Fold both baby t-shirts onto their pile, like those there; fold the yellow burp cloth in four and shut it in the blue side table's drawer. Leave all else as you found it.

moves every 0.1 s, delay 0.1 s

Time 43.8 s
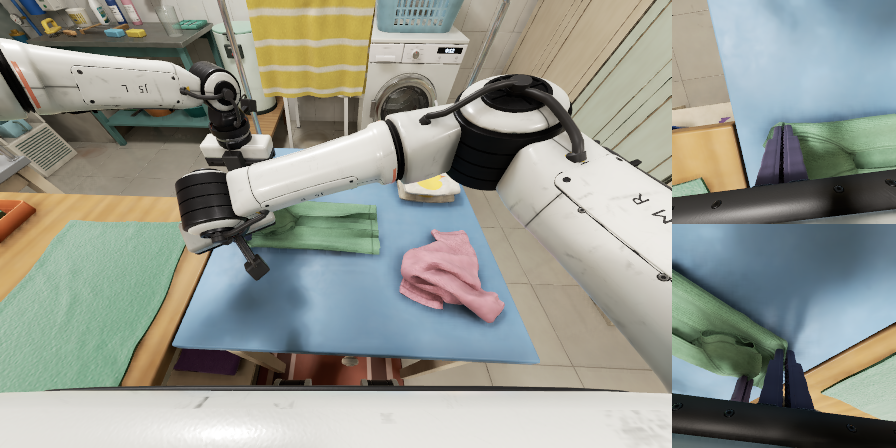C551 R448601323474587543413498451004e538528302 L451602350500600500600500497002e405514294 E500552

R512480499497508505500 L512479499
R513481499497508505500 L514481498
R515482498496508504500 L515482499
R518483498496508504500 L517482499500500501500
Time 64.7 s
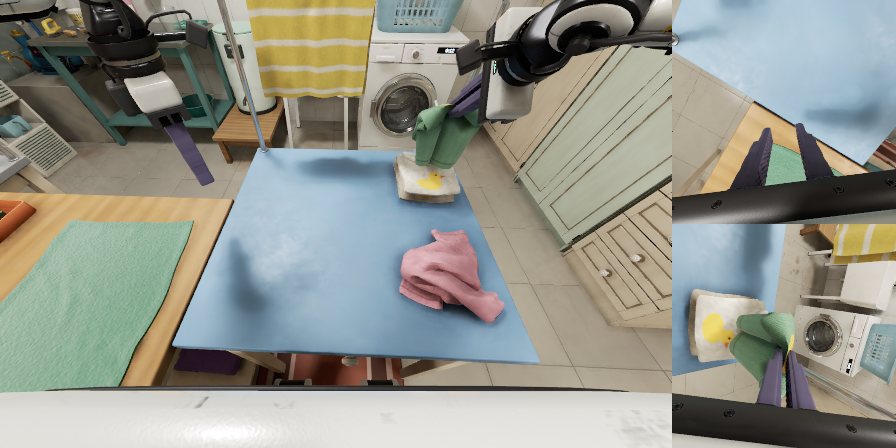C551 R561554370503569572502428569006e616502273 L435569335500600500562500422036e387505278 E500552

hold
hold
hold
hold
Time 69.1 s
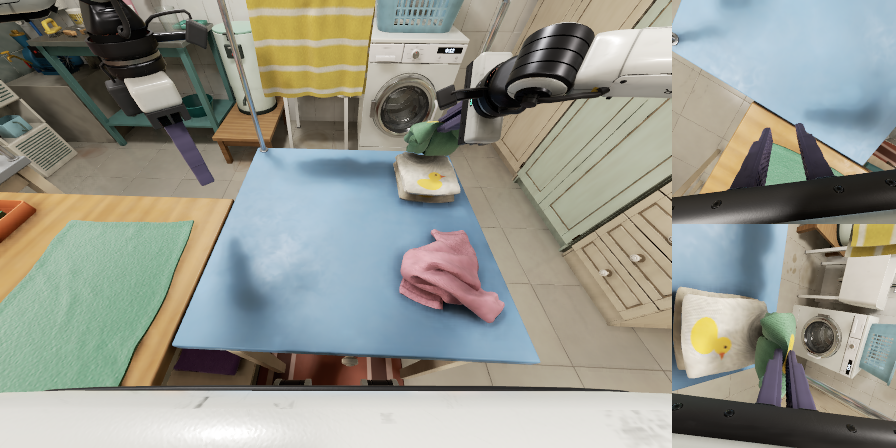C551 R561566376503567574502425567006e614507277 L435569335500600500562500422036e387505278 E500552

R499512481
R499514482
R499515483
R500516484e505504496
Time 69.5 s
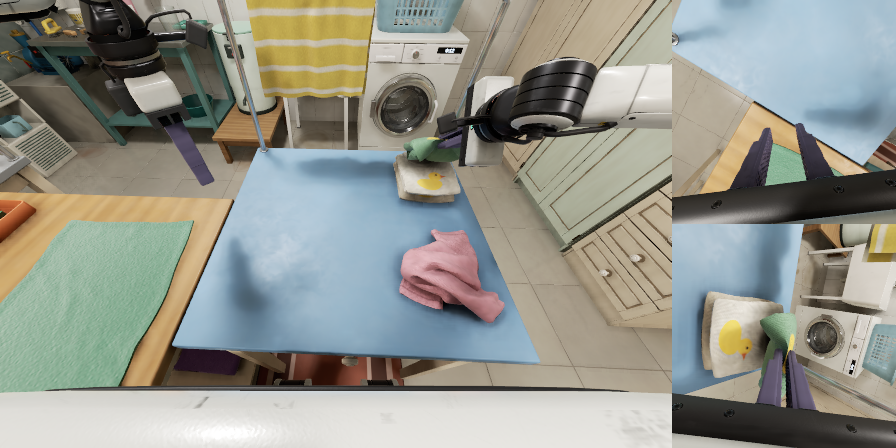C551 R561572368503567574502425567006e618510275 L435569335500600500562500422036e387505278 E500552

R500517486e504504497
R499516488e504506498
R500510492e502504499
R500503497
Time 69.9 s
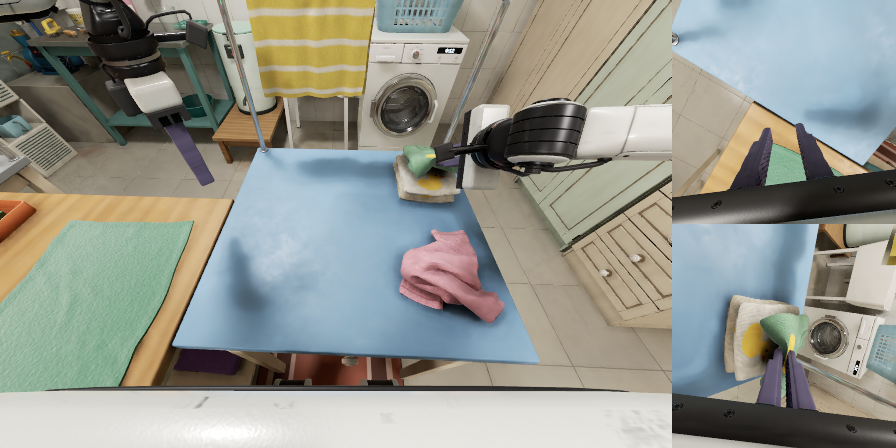C551 R561579362503567574502426567006e620512273 L435569335500600500562500422036e387505278 E500552

hold
hold
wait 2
R500505498
R499512496
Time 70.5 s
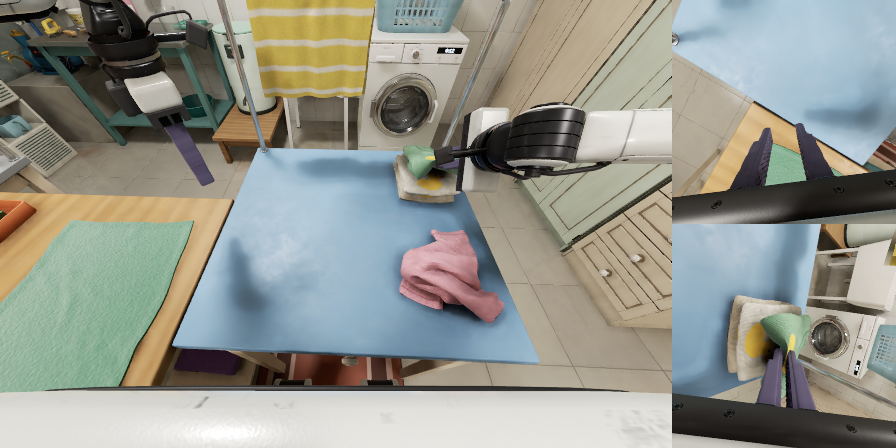C551 R561579361503567574502426567006e620512273 L435569335500600500562500422036e387505278 E500552

R499514496
R499513496
R500511496501499500500
R500509498
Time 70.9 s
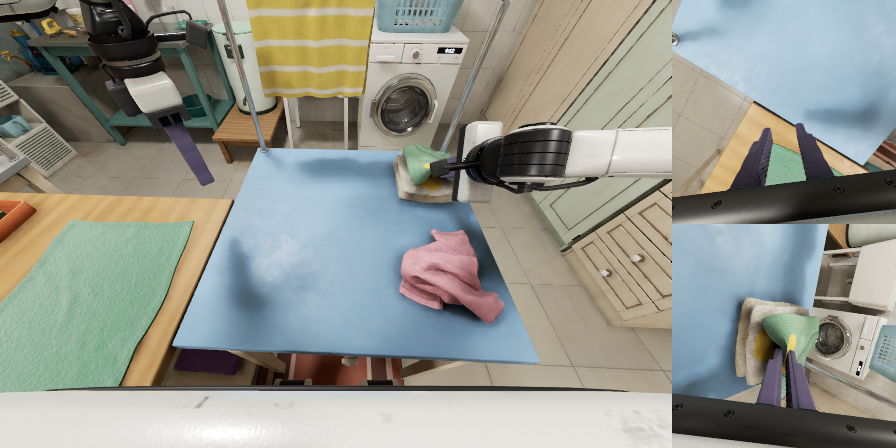C551 R561585360503567574502426567006e620515274 L435569335500600500562500422036e387505278 E500552

R500509498501500500500
R500509499502500499500
R500508499
R500507499501500500500
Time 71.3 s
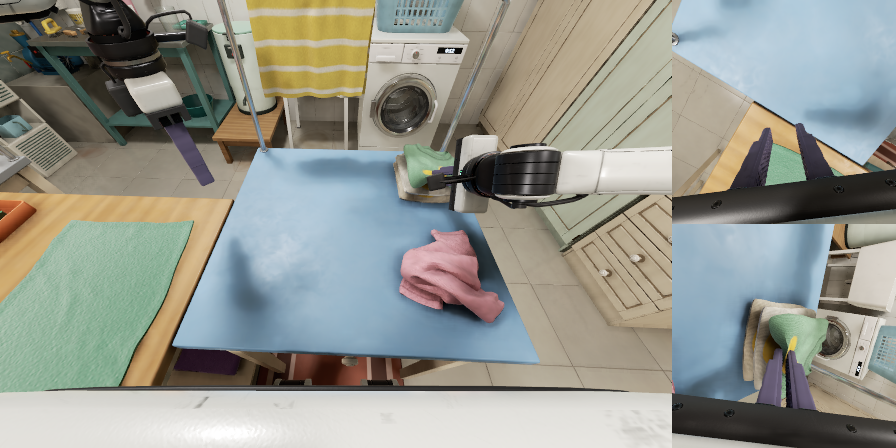C551 R561589359503565576502424565006e621518275 L435569335500600500562500422036e387505278 E500552

R500505499
R500502499501500500500
hold
R500500500
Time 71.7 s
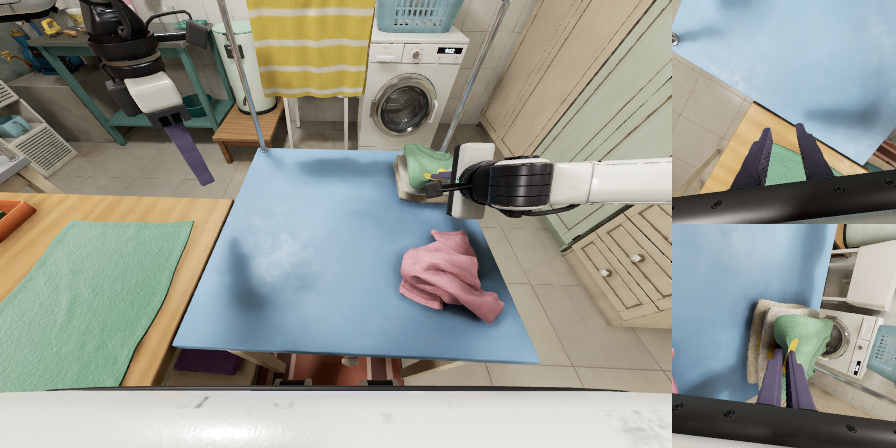C551 R561591358503564577502423564006e621520275 L435569335500600500562500422036e387505278 E500552

R500500500500500500504
hold
R500500500500500500514
hold
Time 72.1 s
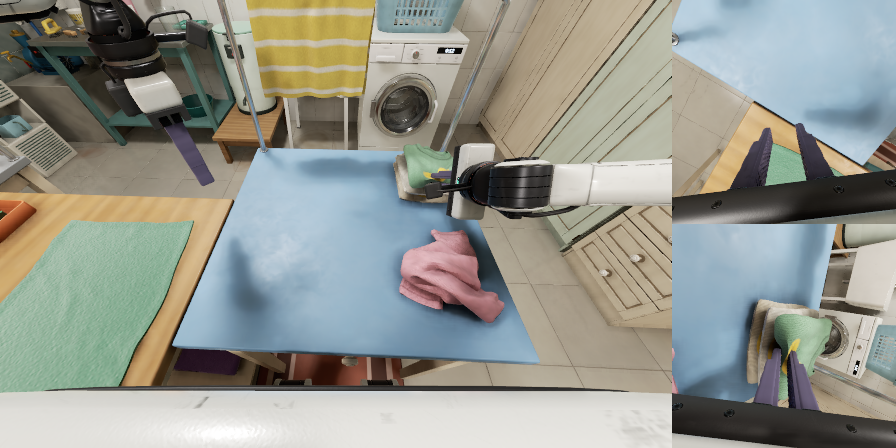C551 R561591358503564577502423564019e621520275 L435569335500600500562500422036e387505278 E500552

R500499499499500500510
hold
R500501498
R500498494499500500500
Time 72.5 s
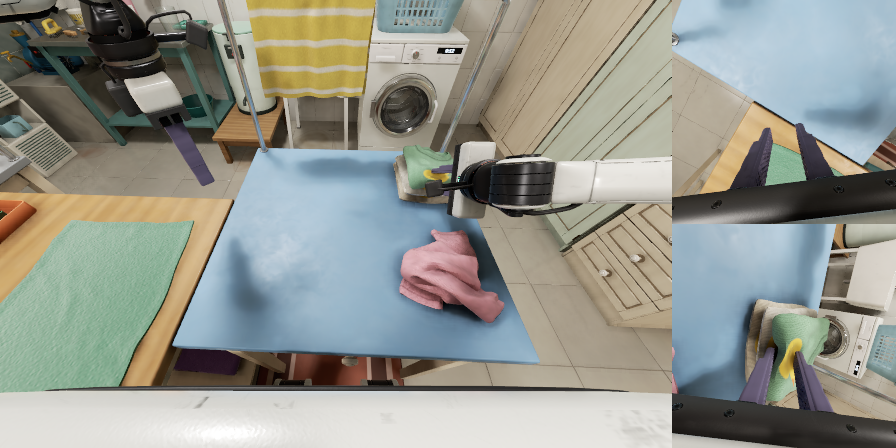C551 R561590358503564577502423564030e621519275 L435569335500600500562500422036e387505278 E500552

R500493489497500500504
R500490486496500500500
R499490485495500500500
R499490486495500500500
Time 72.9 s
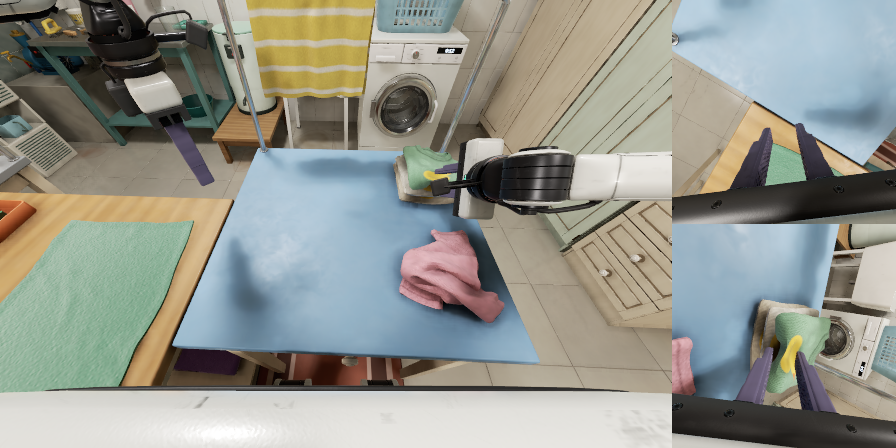C551 R561587353503568573502427568034e622518272 L435569335500600500562500422036e387505278 E500552

R500489486496500500503
R500489486493500500500
R499490486488500500500
R499490486486500500500
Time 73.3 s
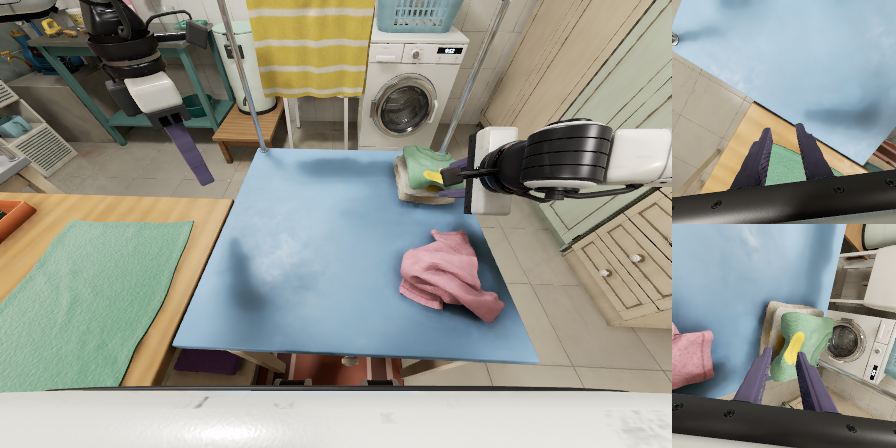C551 R560583347502575566502434575037e624514269 L435569335500600500562500422036e387505278 E500552

R499489486485500501500
R499489486485501501500
R498489486486501500503
R498489485486500500500
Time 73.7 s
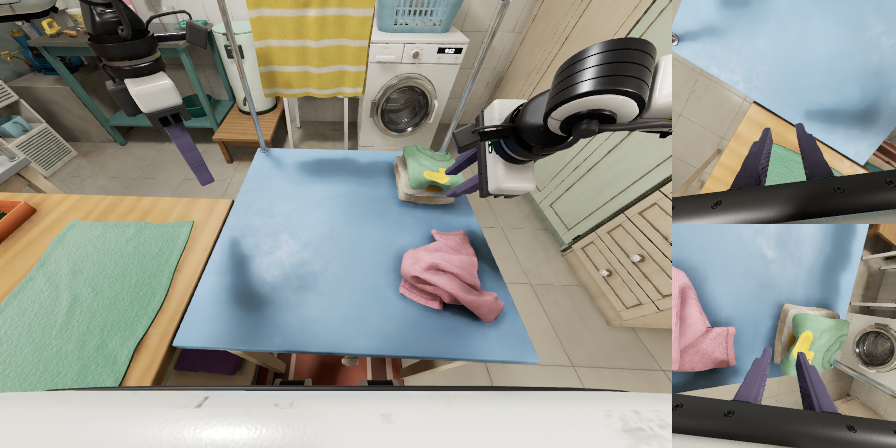C551 R560578340502588548503452588037e622509268 L435569335500600500562500422036e387505278 E500552

R499489485485500501500
R499490485485500501500
R498490486486500500500e491490506
R499492490490500500500e492491504
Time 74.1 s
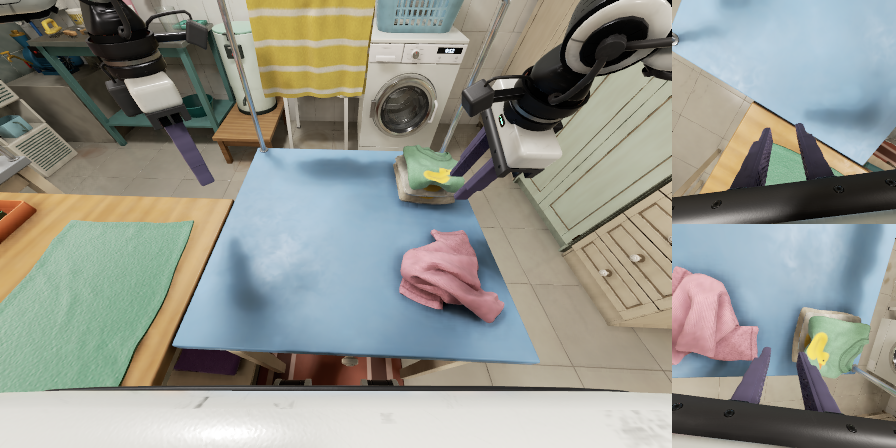C551 R559573334501596527503473596040e619505270 L435569335500600500562500422036e387505278 E500552

hold
hold
hold
hold
B500500493
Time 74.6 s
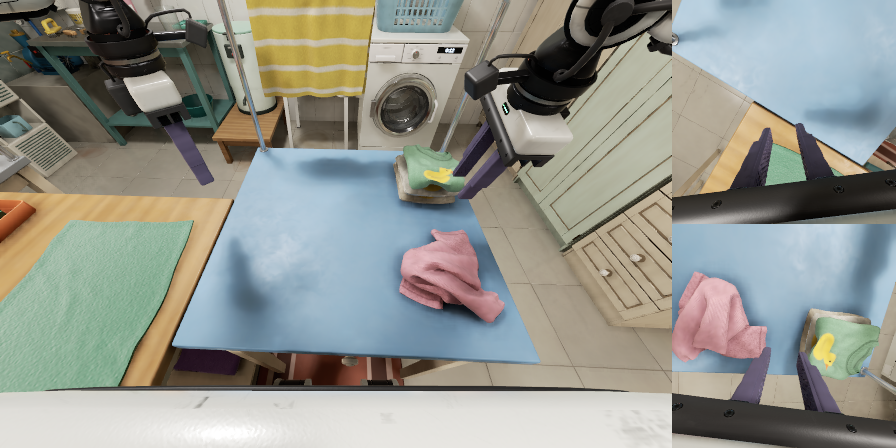C551 R559571332501598521503479598040e617502271 L435569335500600500562500422036e387505278 E500552

B500500477
L501500500 B500500460
B500500448
R501500499 L501500500 B500500446
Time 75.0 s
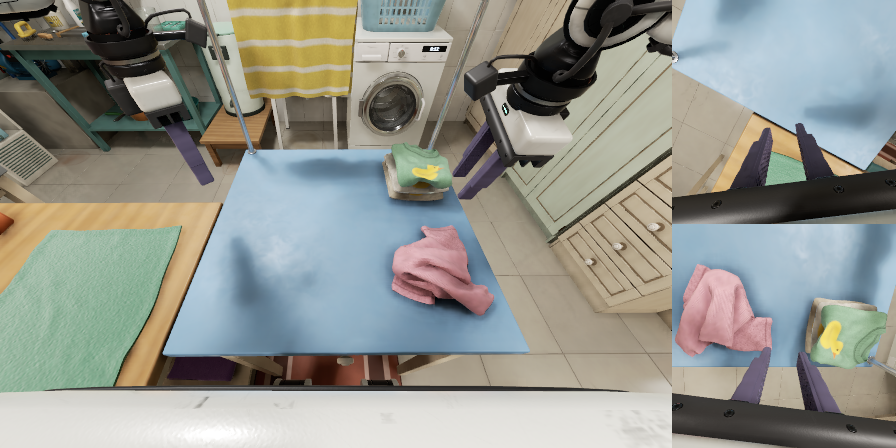C551 R559571332501598521503479598040e618502271 L435569335500600500562500422036e388505278 E500552

B500500454
B500500470
R499500501 B500500488
R498500501 L498500500
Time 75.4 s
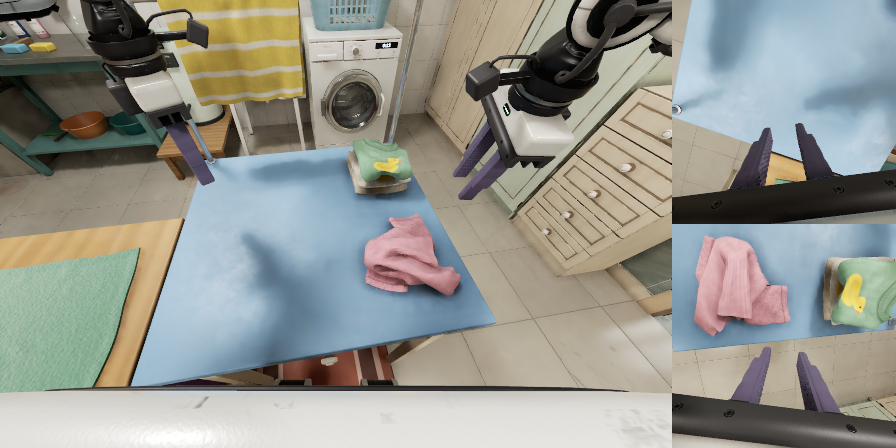C551 R559571332501598521503479598040e618503271 L435569335500600500562500422036e387505278 E500552

hold
hold
hold
R497501501498506500500 L515501491500495499500
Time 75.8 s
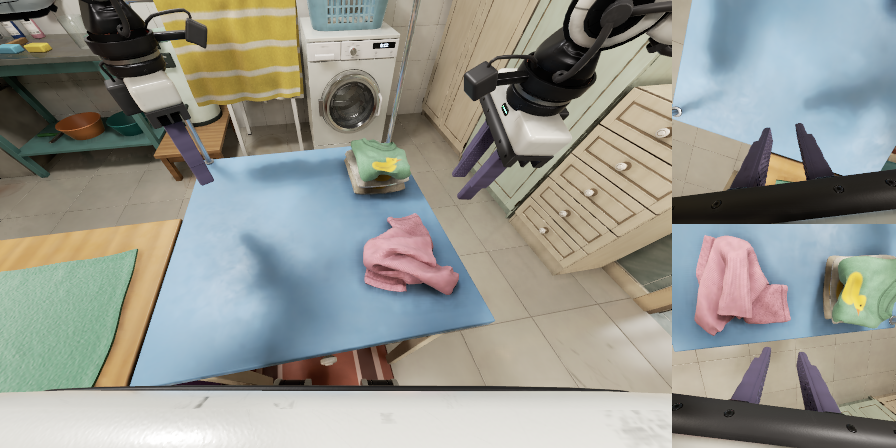C551 R559571332501598521503479598040e617503271 L435569335500600500562500422036e387505278 E500552

R493503503496512501500 L530502481500490499500
R492504503495515501500 L536502478500489499500
R493504502495515501500 L536502478500489498497
R493503503495514501500 L536503479500489498497
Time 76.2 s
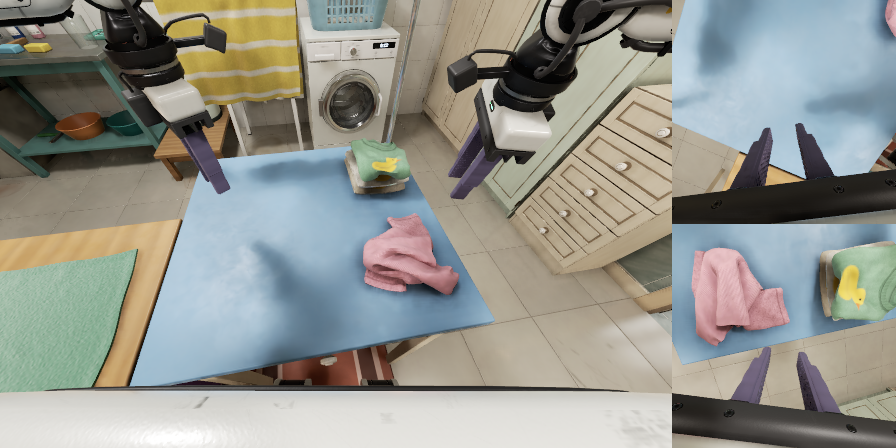C551 R557572333503599516518484597040e613501275 L446570329501600500571499430036e389504279 E500552

R493503503496514501500 L536503479499489498500e513490506
R493503503496515501500 L536503478499489498500
R493503503495514501500 L535502478500489498500
R492503503495514502500 L535502479500489498500
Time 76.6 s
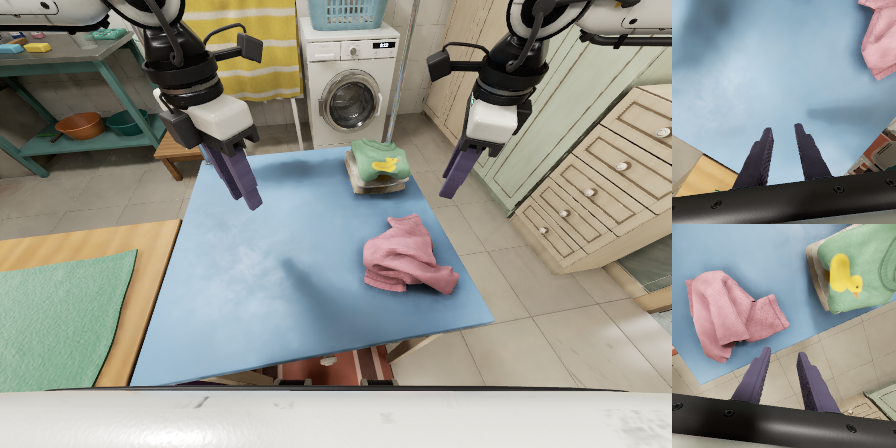C551 R553573334504600508540491591040e608500280 L462571319503600500582497443033e395500281 E500552

R493504502496515502500 L535503479499489498500
R493504502496514501500 L534504481500489498500
R493503503495514501500e488498508 L533505482500489498500
R494504503495514501500 L532507484500492498500
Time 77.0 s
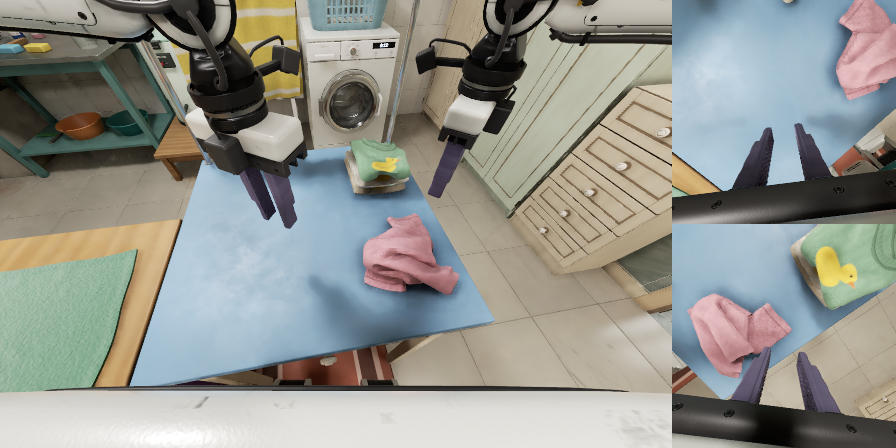C551 R550575335503600500559499581040e603501285 L477572310505600501591496458033e403496285 E500552

R495505502496514501500 L531508486500496498500e524493508
R496506500497513500500 L530509488500497499500
R496507500499513499500 L529510490501497499500
R496508500500512498500 L529511490501497498500
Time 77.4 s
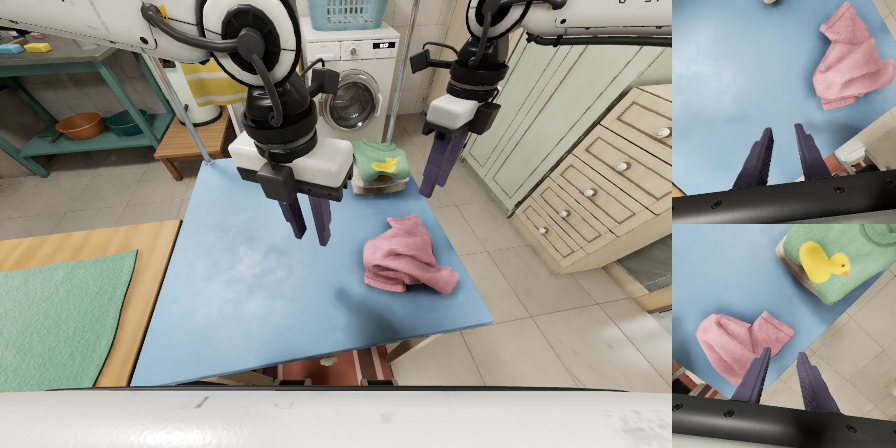C551 R548577336501600492575504566040e599501288 L492576304507600502594494466033e415493289 E500552

R497509498499512498500 L529511490500497498500
R498509498499512499500 L529511491500497499500
R498509498499512499500 L529511491501497499500
R498509498499512499500 L529511491501497499500
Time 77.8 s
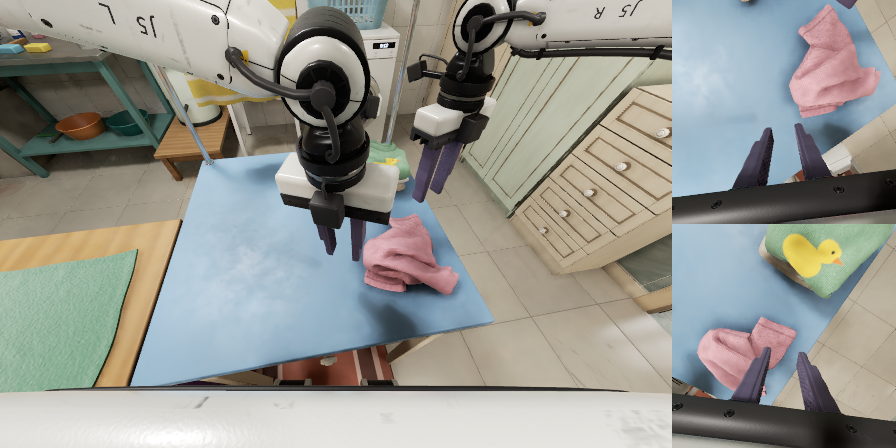C551 R546581335502600491586503550040e597502289 L505581300508600503595493471033e427493293 E500552

R498509498499512498500 L528511491501496499500
R498509498499512498500 L529511490501497498500
R498509498499512499500 L529511490500497498500
R498509498499512499500 L529511491500497499500
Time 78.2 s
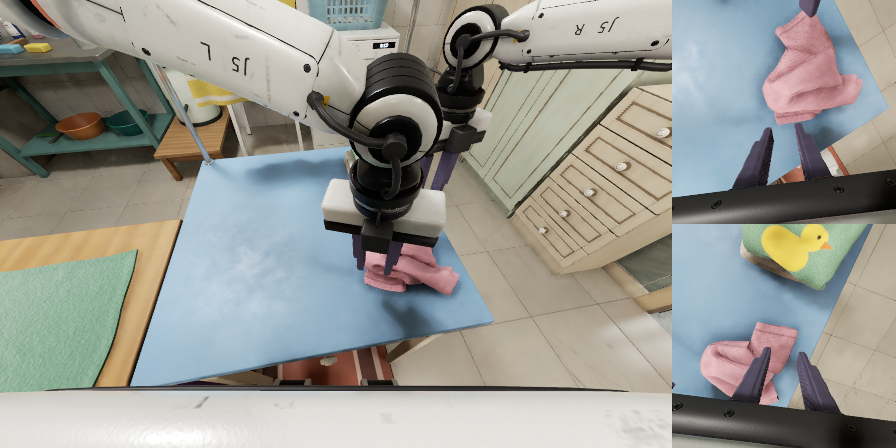C551 R546585334503599488594501533040e596502290 L518586296509599505597492475033e441493294 E500552

R498509499499511499500 L526510492501497499500
R499505499499507499500 L516506495
L505502498
R500500500
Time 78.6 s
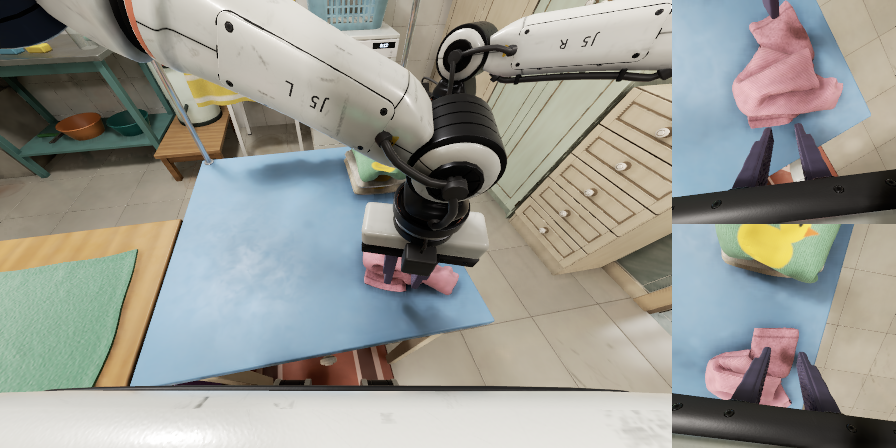C551 R545589334502599486598500518040e594504291 L528590292510599506597491479033e452495294 E500552

hold
hold
hold
R501508501 L499508502e502500499
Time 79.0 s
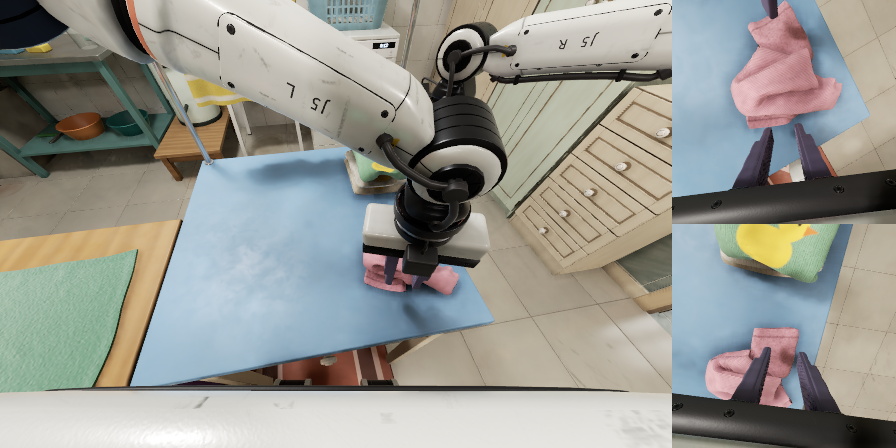C551 R545589334503599486598500518040e595504291 L528590292510599506597491479033e452495294 E500552

R501517502e498505503 L498516505e502504501
R501521503 L498518505
R501520503 L497518505
R502520503 L497518505
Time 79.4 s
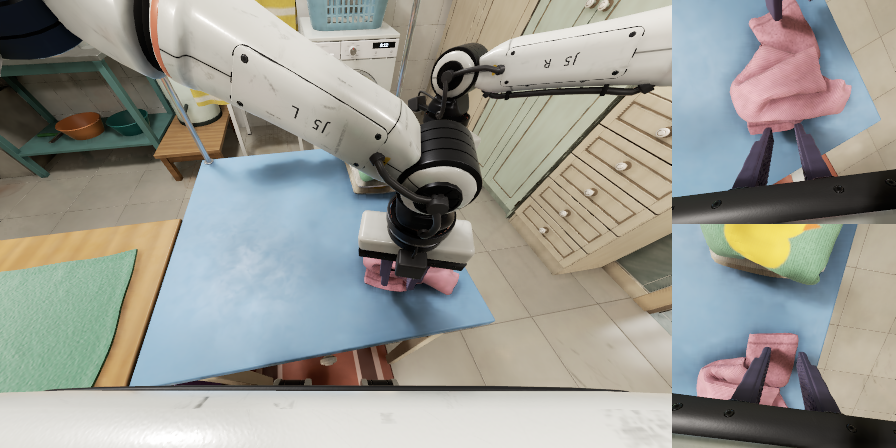C551 R545596335503599486598500518040e594505292 L527596294511599506597491479033e453497295 E500552

R502519502 L497517505
R501514501 L499513503
R500508500 L500508500
R499506500 L500506500
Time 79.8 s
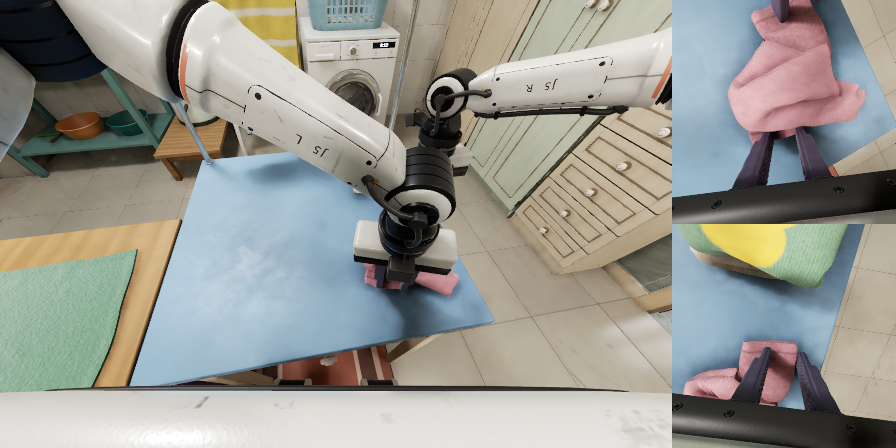C551 R546603335503599486598500518040e593509294 L526603295510599506597491479033e453500296 E500552

R499505500500500500493 L499506500500500500495
R499504500
R499504500500500500490 L500505500500500500490
R499504500500500500490
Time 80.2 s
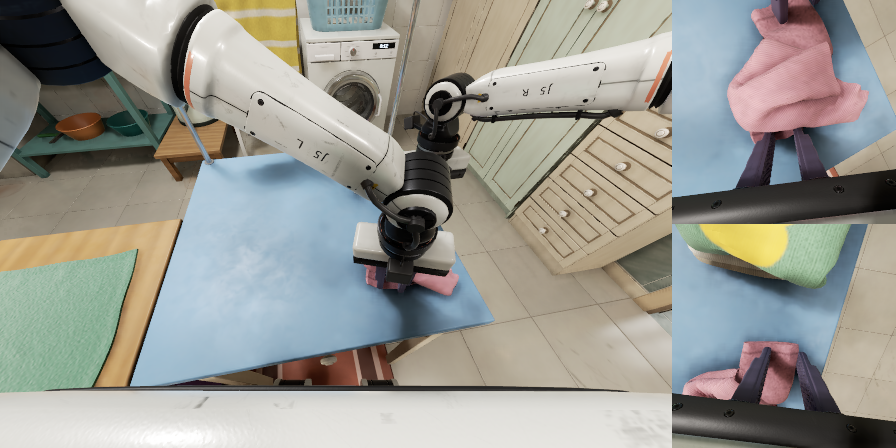C551 R546604336502599486598500518038e593510295 L526604296510599507597491479023e454501297 E500552

R500504500500500500490 L500504499499500500495
R499504500
R500503500500500499493 L501504500499500500495
R499503499
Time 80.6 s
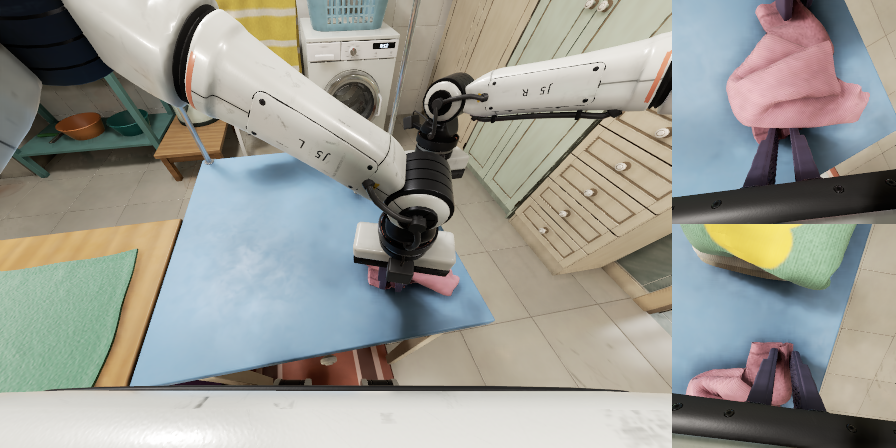C551 R544604336501599486598501518013e593510295 L526604296510599506597492479014e454501297 E500552

R500504499500500499493 L501503500500500499493
R499504499500500499494 L500503500500500499493
R500504500500500499495 L500503500
hold
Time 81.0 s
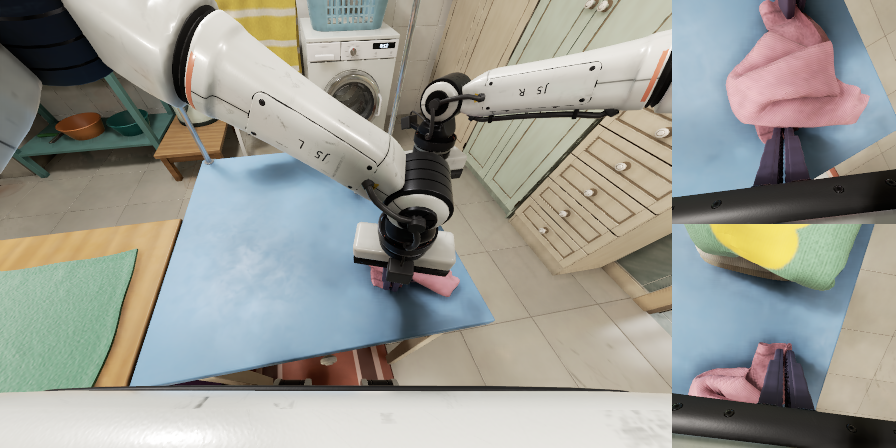C551 R544604335502599487598500518004e592510295 L526604296510599506597491479005e454501297 E500552

R500504499
hold
hold
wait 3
R501491500501501500500 L498491500500501501500
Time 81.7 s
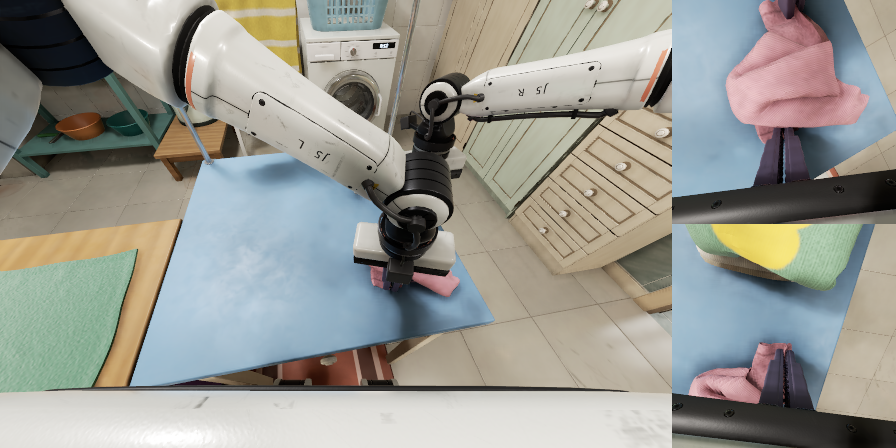C551 R544604335502599487598500518003e592510295 L526604296510599506597491479005e454501297 E500552

R502479500502503500500 L496478500500503501500
R502471499502503500500 L496471500501504501500
R501470499502503500500 L496470500501503501500
R501471500502503500500e504483490 L496471501501503502500
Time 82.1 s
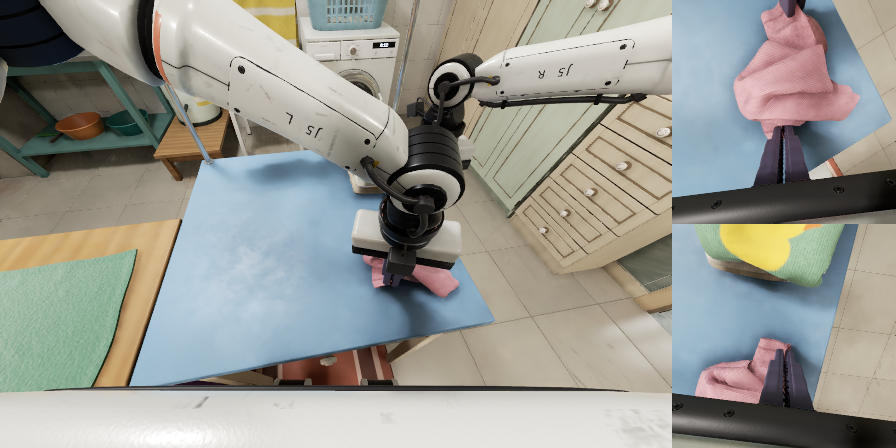C551 R544596335502599489599500515003e594506292 L525596296509599507597493476004e451497295 E500552

R501471500503503500500e504483490 L496471501501504502500
R501471499503502500500e504485490 L496471501501504501500
R501472499502502500500e503487491 L495472501500503501500
R501472500502503500500e502488491 L493472503500503502500
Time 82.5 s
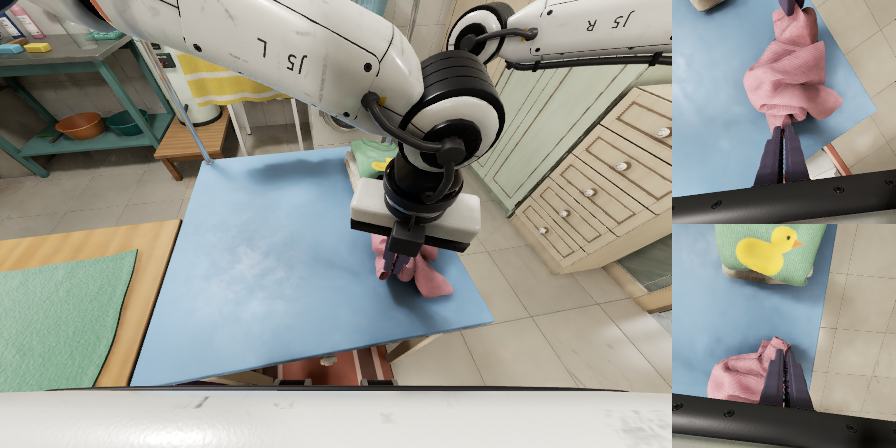C551 R545583335501600494599499511003e596499288 L523583296508599508595495470004e447492293 E500552

R500471501502504501500e503488491 L491471504501504502500
R499471500503506502500 L488471506502508503500
R499471500504509503500 L486471508503511504500
R498471500504511504500 L484471509503512504500
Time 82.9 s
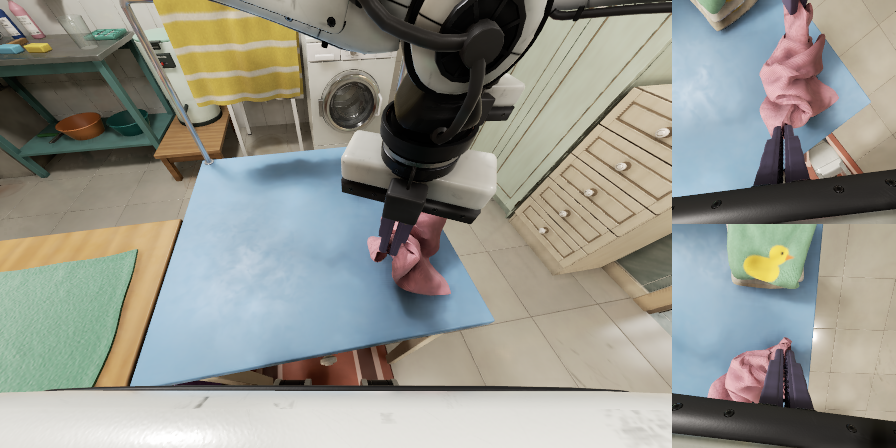C551 R545570335499600498600501504003e598494284 L519570298505599509593499463004e442487290 E500552

R497471500503511504500 L482471510503513505500
R497471499503511503500 L480471511504513505500
R498470500504511503500 L480471512504513504500
R497470500504511504500 L480470512503513504500
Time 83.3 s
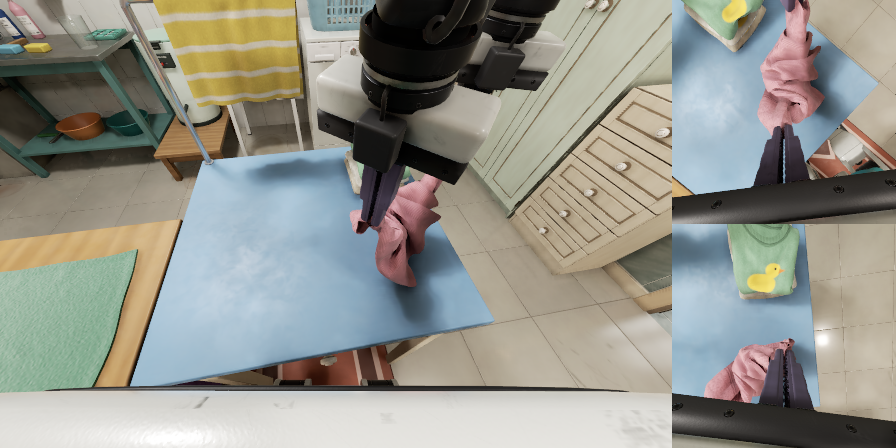C551 R544557335494600504599507488003e601489278 L511557302501599514583507445004e436484288 E500552

R497471500504511504500e502489487 L480471512503512505500
R497472500504511504500e500488487 L480472512504512505500
R497472500504511504500 L481471512504513504500
R496473500503511504500 L481473512503513504500
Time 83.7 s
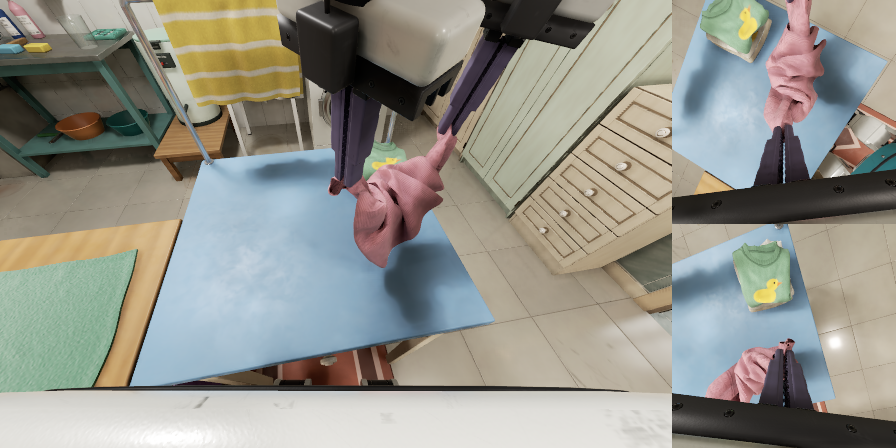C551 R542543335489599512595514472003e602484273 L502543307497598519570515431004e429481285 E500552

R495475499503511504500 L481476513503512505500
R494478499503510504500 L481478514503512505500
R493481499502510504500 L481480514503512505500
R492483500501511504500 L482483515503512505500
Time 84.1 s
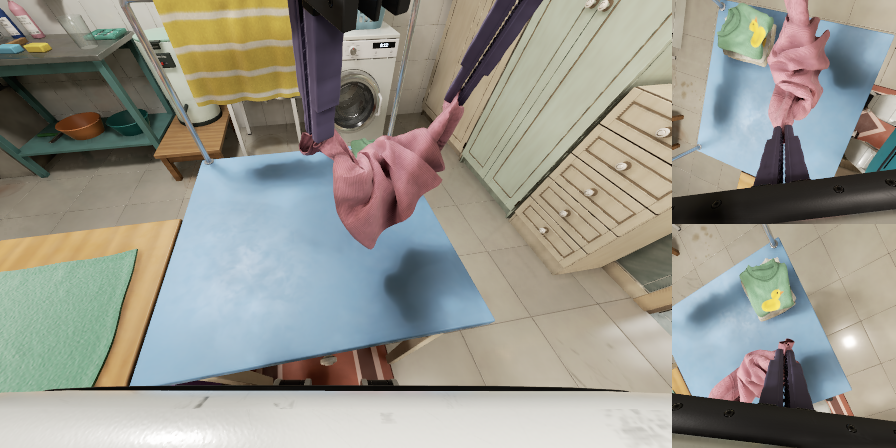C551 R540532334485597519588522458003e602481269 L493532313495597524554523419004e424480282 E500552

R492485499500511504500 L482485516502512504500
R491486499501511504500 L482486515502513504495
R491486499501511504500 L482487515502513505500e491499495
R491486499501511504500 L482487516502512505500e492494492
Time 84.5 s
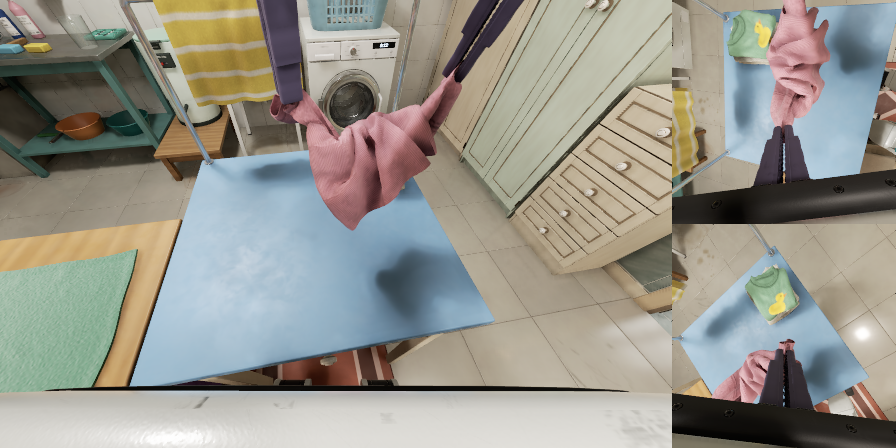C551 R537525334483596523578528444003e600478266 L485525320494596529536529411004e419481281 E500552

R491486499501511504500 L483486516503512505500e492493490
R491487499501510504500 L483486516503512505500e492496493
R491486499501510504500 L482486516502512505500e492501496
R490486499501511504500 L482486516502513504500
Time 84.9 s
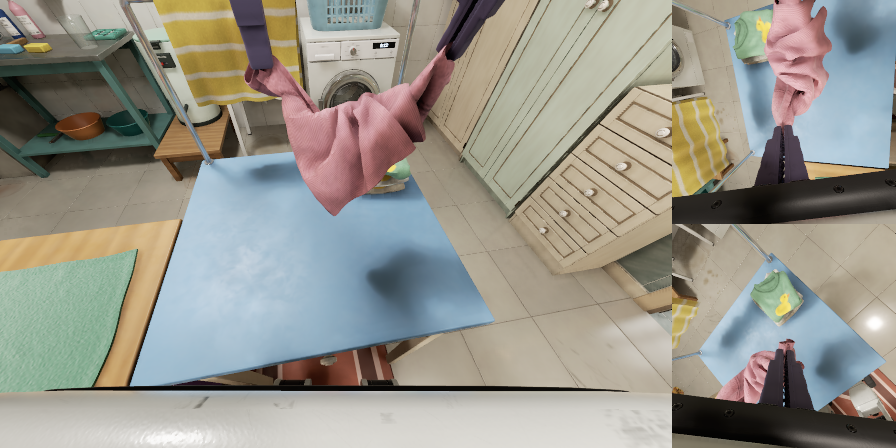C551 R533519333481594528566533432003e597475264 L477519327493594533516534407003e416479278 E500552

R491487499501510504500 L483487515503512504500
R495492499500506503500 L490492509502507503500
hold
L501500500
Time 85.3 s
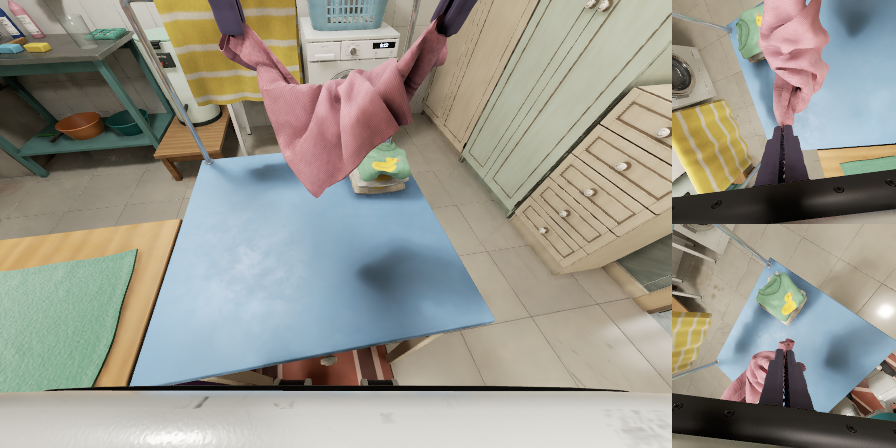C551 R529513333480593531554537424003e595472263 L471513333494593537500537407003e413480277 E500552

hold
hold
hold
hold
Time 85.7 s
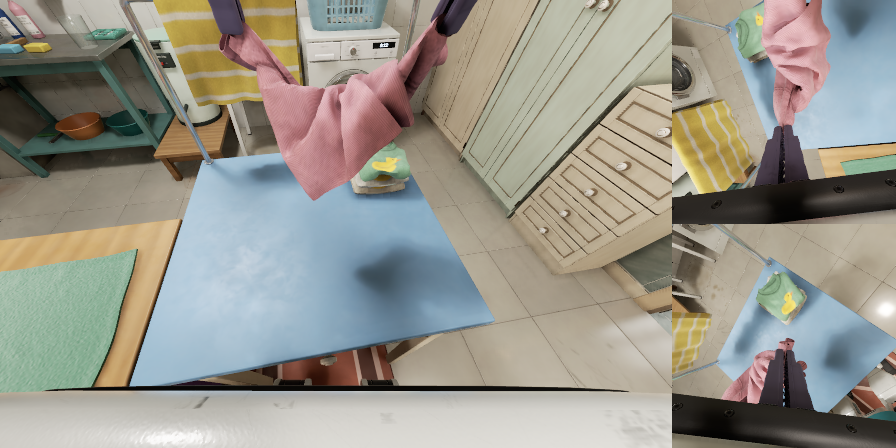C551 R529513333480593531554537424003e595472263 L471513333493593537499537407003e413480277 E500552

hold
hold
hold
hold
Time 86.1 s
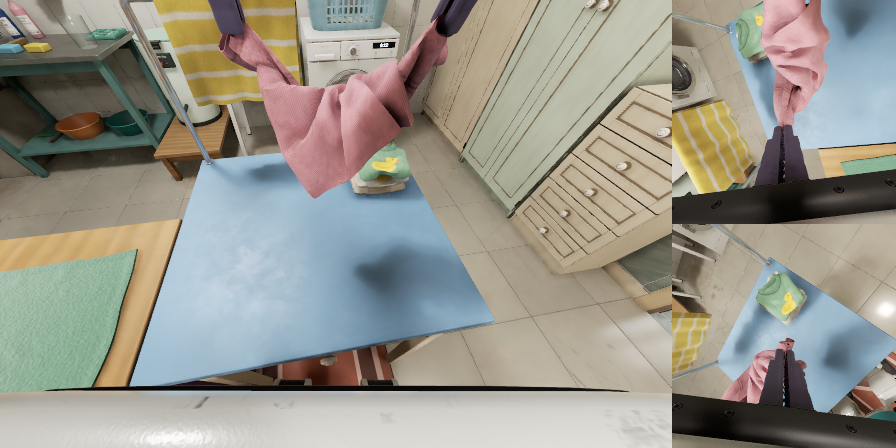C551 R529513333480593531554537424003e595472262 L471513332493593537499537407003e413480277 E500552

hold
hold
hold
hold
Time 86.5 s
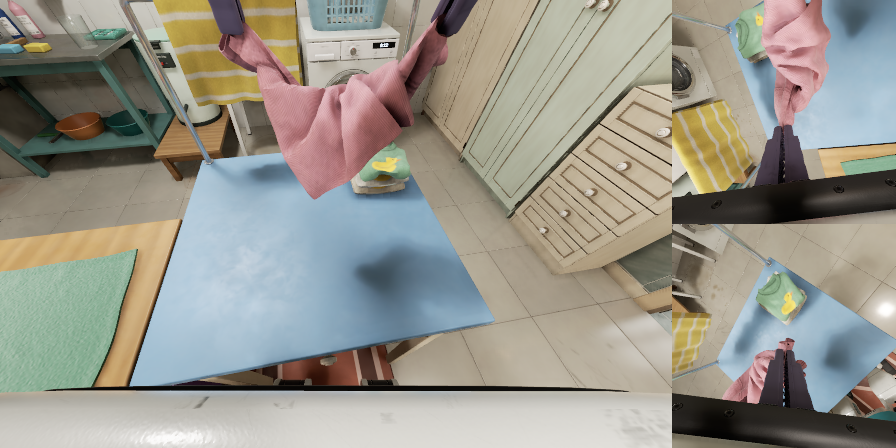C551 R529513333480593531554537424003e595472262 L471513332493593537499537407003e413480277 E500552

hold
hold
R500500500502501499500 L495500500502502501500
R499500501505502499500 L489501499504504501500
R499500500507503499500e506500495 L485500499506505501500
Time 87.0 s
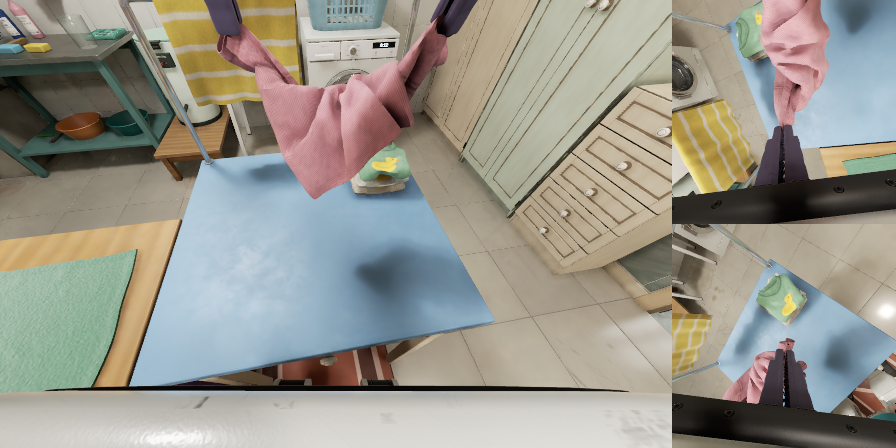C551 R529513333481592533554538425003e595472262 L469514332493592539497539408003e412480277 E500552

R500501500507503499500 L483500499506505502500
R500502501507503499500e507503498 L481501499506506502500
R500501501508504499500e508505500 L479501500507506502500
R499500501509504499500e507505500 L478501500508506502500
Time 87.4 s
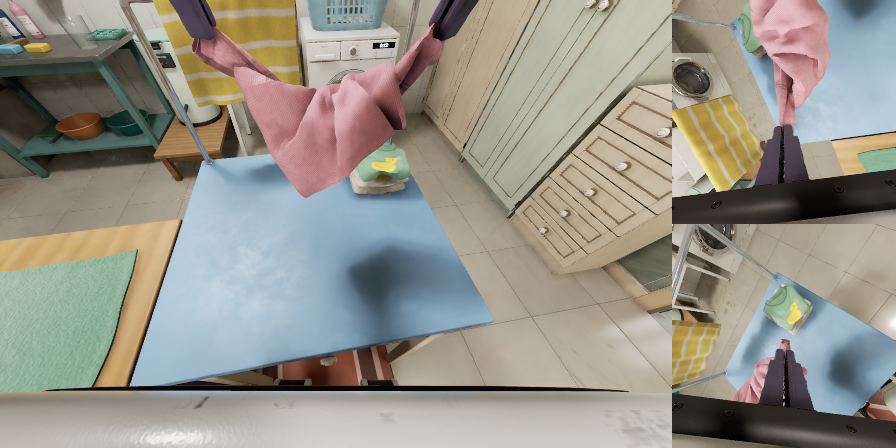C551 R529514333485588544551546427003e597472260 L461514332495587548488548413003e402483273 E500552

R500500501509504498500 L479501499508507502500
R500501501509504498500e504501498 L479501499508507503500
R499501501508504499500e505503501 L479501499507506503500
R500501501508503499500e504503501 L480501499507505502500
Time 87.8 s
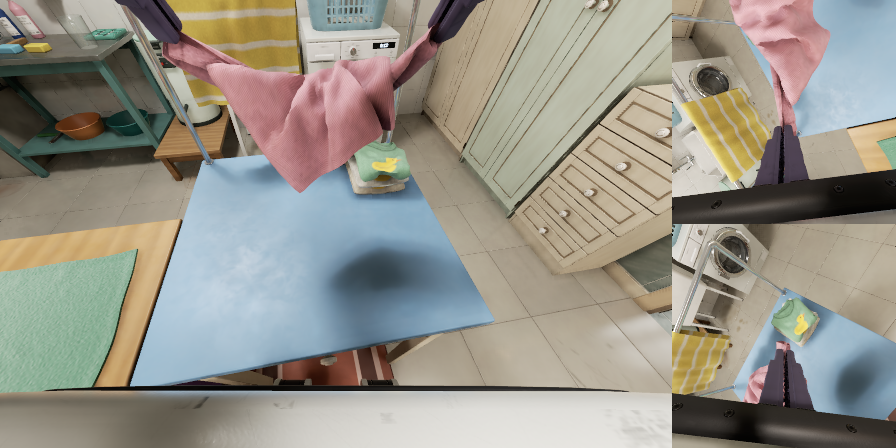C551 R529514334490581557548554431003e600474259 L452515332497580560478558421003e390488267 E500552

R500501501507503499500 L482501499506505502500
R500501500506503499500e501502501 L485500499505505502500
R500500500505502499500 L488501500504504501500
R500500501503501500500 L493501500503502501500
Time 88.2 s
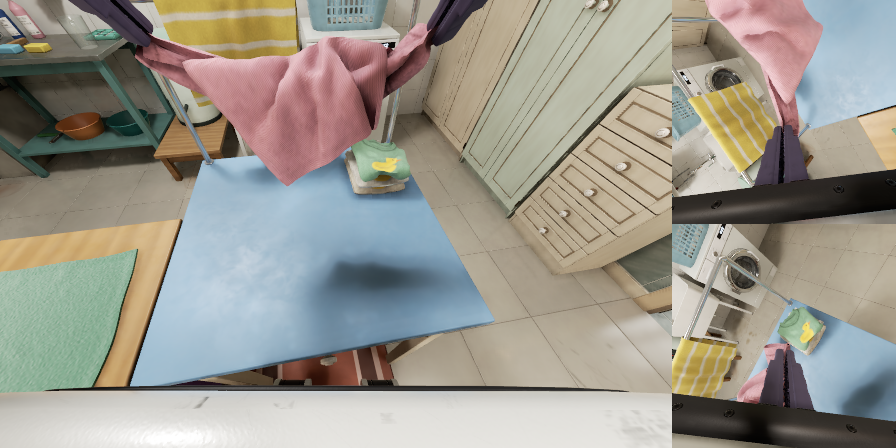C551 R529515334494575565546561435003e601474260 L444515331500575567471564429003e381494261 E500552

hold
hold
hold
hold
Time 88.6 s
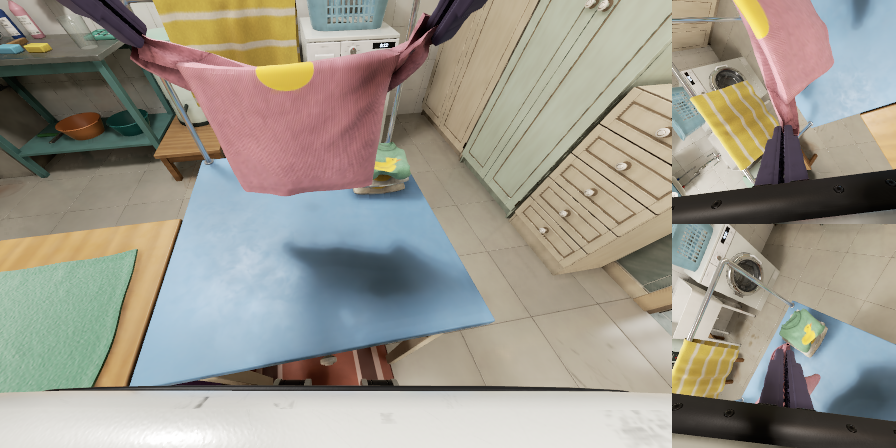C551 R529515334494574567545562436003e601474260 L443515331500573568469565430003e379496260 E500552

hold
hold
hold
hold
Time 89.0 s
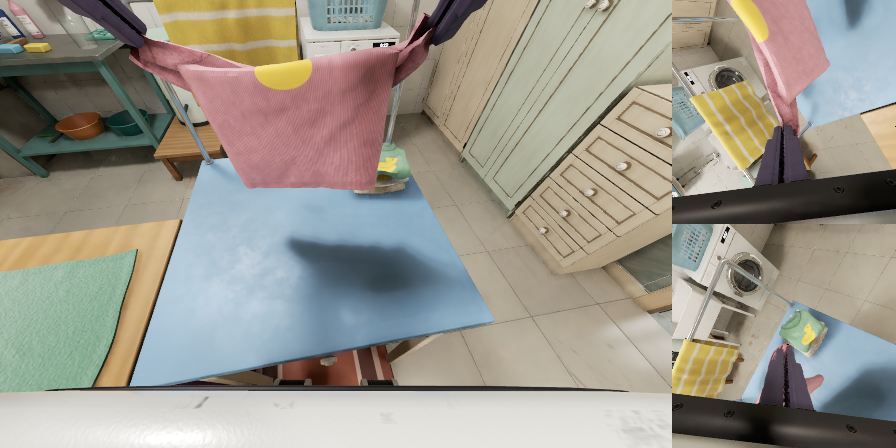C551 R529515334494574567545562435003e601474260 L443515331500573568470565430003e379496260 E500552

hold
hold
hold
hold
